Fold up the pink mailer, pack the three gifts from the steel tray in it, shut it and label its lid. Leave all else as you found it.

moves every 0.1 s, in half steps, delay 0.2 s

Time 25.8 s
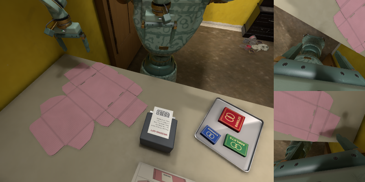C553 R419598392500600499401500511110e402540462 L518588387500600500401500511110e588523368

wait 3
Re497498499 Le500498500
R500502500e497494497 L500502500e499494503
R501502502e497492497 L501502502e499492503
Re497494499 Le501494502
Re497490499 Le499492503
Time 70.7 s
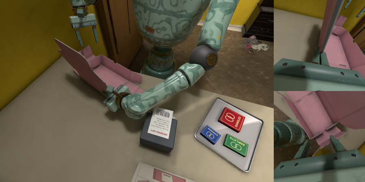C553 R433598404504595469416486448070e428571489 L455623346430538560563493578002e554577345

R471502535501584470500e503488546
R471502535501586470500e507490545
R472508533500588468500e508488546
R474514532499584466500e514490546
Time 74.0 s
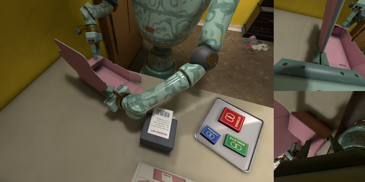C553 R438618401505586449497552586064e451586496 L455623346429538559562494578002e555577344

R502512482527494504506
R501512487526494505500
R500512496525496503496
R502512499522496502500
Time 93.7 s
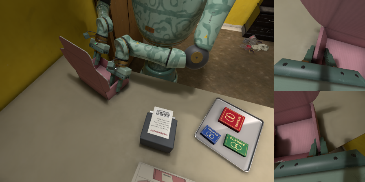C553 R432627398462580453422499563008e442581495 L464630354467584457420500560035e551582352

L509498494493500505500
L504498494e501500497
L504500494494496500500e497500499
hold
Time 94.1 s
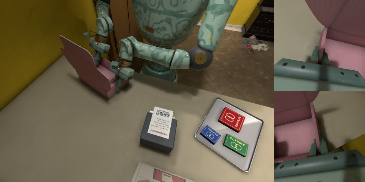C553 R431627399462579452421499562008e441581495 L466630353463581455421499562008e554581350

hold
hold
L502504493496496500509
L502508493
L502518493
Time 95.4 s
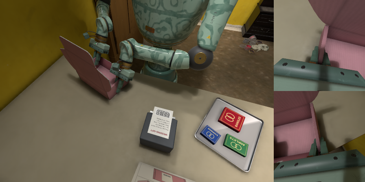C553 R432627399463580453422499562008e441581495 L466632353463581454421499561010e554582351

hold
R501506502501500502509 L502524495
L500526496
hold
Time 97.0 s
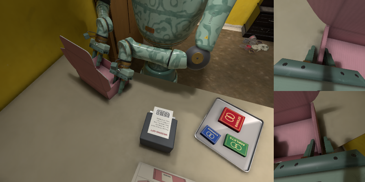C553 R432628399462580453422499562030e441581495 L467631352466581452421503561030e553582352

hold
hold
hold
L501500502
hold
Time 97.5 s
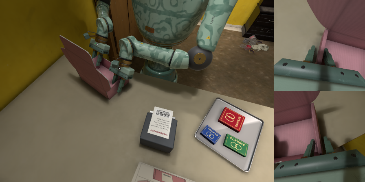C553 R432628399462580453422499562030e442581495 L466629352464580452420500560030e554582351

L501500502
hold
L501500502
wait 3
R485502478501498502500
R467504455
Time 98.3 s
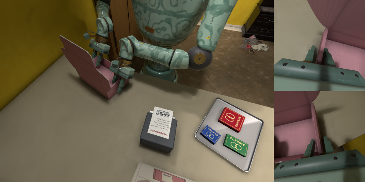C553 R432628399462580453422499562030e442581495 L466629353464580452420500560030e554582351

R456504444500498500500e479500448
R459502445500498500490e479496448
R472502462500500500490
R490500485500500500490
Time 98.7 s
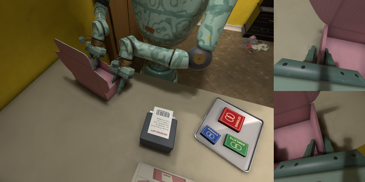C553 R424629389463580453421499561030e438581485 L466629353464580452420500560030e554582351

R497500497500500500490
R500500500500500500494
R500500500500500500494
R503500501 L502500499
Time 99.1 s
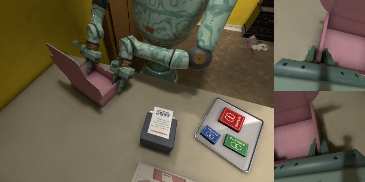C553 R422629386463580453421499561012e438581483 L466629353464580452420500560030e554582351

R510500498 L509500496
R519500493 L519500495
R522498491501500502500 L523500493
R519498493 L520500492
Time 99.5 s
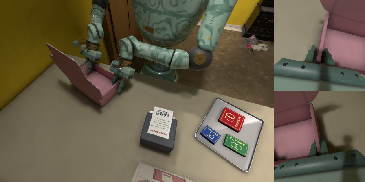C553 R423629385463580453421499561008e439582482 L468629352464580452420500560030e556582351

R511500496 L511500496
L504500499
hold
hold
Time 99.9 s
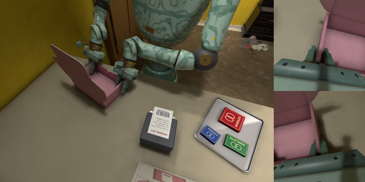C553 R426629384463580453421499561008e440583481 L471629351464580452420500560030e558582350

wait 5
R500502500
R500508500
R501516502
R501526502
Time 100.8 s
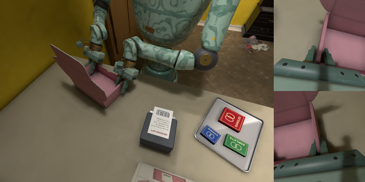C553 R426629384463580453421499561008e440583481 L471629351464580452420500560030e558582350

R501532502 L499500498
R501536502
R501538502
hold
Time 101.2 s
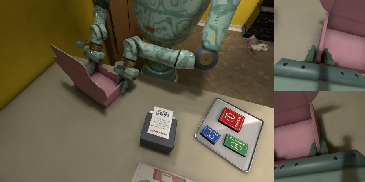C553 R426629384463580452421500561008e440583481 L471629351464580452420500560030e558582350

hold
R501536502
R501534502
hold
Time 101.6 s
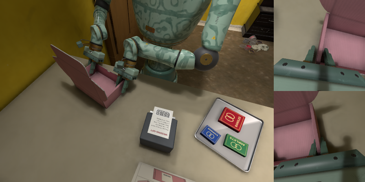C553 R426630384463580452421500561008e440583481 L471629351464580452420500560030e558582350

R501534502503502501522
R501532502507502506500
R495514498506500510500
R496502501506500510497
R496504501504500511500
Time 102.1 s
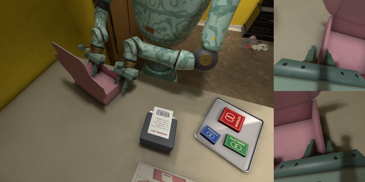C553 R426633384462581455421497561031e442584480 L471629351464580452420500560030e558582350

R498504501503500507500
hold
R500496500499502503500
R500484500498502501500
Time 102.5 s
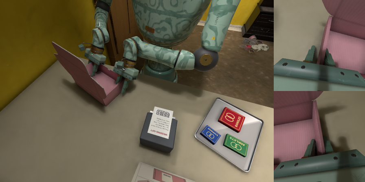C553 R426633384460580456421493561028e442584479 L471629351464580452420500560030e558582350

R499476498495500498503
R501476497493500494500
R504484499496500495500
hold
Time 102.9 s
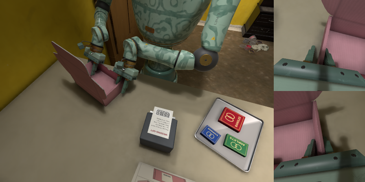C553 R426630384461580454421497561031e441584481 L471629351464580452420500560030e558582350

R501498502500500500497
hold
R500500500
hold
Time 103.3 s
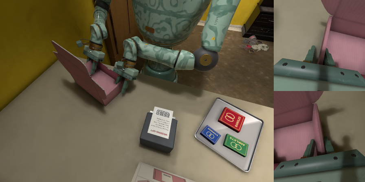C553 R426628384463580453421499561029e441584481 L471629351464580452420500560030e558582350

hold
hold
R501496502500500500503 L501500502500500500470
R501494502e494496500
Re494496500
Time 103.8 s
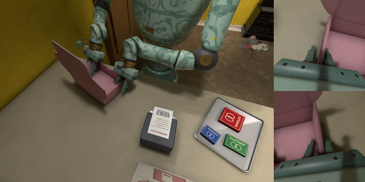C553 R426628384463580453421499561029e441584481 L471629351464580452420500560030e558582350

hold
hold
L503500501
L511500511e504500499
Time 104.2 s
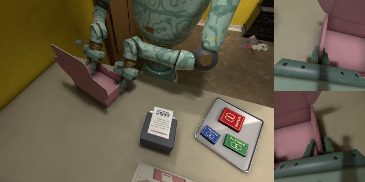C553 R427628384463580453421499561032e440583481 L471629351464580452420500560009e558582350

L520502522
L526502533
L527500537
L523500530
